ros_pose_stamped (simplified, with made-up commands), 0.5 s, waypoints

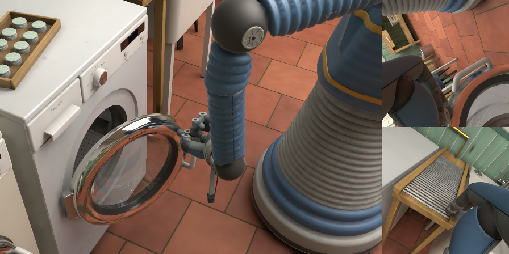R 695 5 897, 0 0 -100, 100 0 0, 154, tips 26 -17 196, 37 167 199, 7 168 200, -22 168 194. L 499 430 579, 93 -22 -28, 30 91 28, 0, tips 37 -70 129, 32 -77 199, 10 -70 120, -18 -65 107. Camera 121 1367 1583, 25 -67 -70, -91 -41 7
right_pose: {position: {x: 0.6954, y: 0.0052, z: 0.8966}, orientation: {x: 0.707, y: 0.707, z: -0.002, w: 0.000}}
right_gripper: {position: 0.1536}
right_thumb: {thumb_x: 0.0263, thumb_y: -0.0173, thumb_z: 0.1964}
right_index: {index_x: 0.0371, index_y: 0.1670, index_z: 0.1985}
right_middle: {middle_x: 0.0070, middle_y: 0.1677, middle_z: 0.1996}
right_ring: {ring_x: -0.0221, ring_y: 0.1684, ring_z: 0.1937}
left_pose: {position: {x: 0.4992, y: 0.4303, z: 0.5787}, orientation: {x: 0.209, y: 0.773, z: 0.018, w: 0.599}}
left_gripper: {position: 0.0000}
left_thumb: {thumb_x: 0.0373, thumb_y: -0.0703, thumb_z: 0.1287}
left_index: {index_x: 0.0316, index_y: -0.0774, index_z: 0.1986}
left_middle: {middle_x: 0.0105, middle_y: -0.0703, middle_z: 0.1197}
left_ring: {ring_x: -0.0183, ring_y: -0.0646, ring_z: 0.1067}

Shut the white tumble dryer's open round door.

right_pose: {position: {x: 0.6951, y: 0.0053, z: 0.8963}, orientation: {x: 0.707, y: 0.707, z: -0.001, w: 0.000}}
left_pose: {position: {x: 0.5925, y: 0.3838, z: 0.5789}, orientation: {x: 0.175, y: 0.783, z: 0.045, w: 0.595}}
left_thumb: {thumb_x: 0.0375, thumb_y: -0.0703, thumb_z: 0.1289}
left_index: {index_x: 0.0318, index_y: -0.0756, index_z: 0.1975}
left_middle: {middle_x: 0.0104, middle_y: -0.0702, middle_z: 0.1199}
left_ring: {ring_x: -0.0185, ring_y: -0.0650, ring_z: 0.1070}
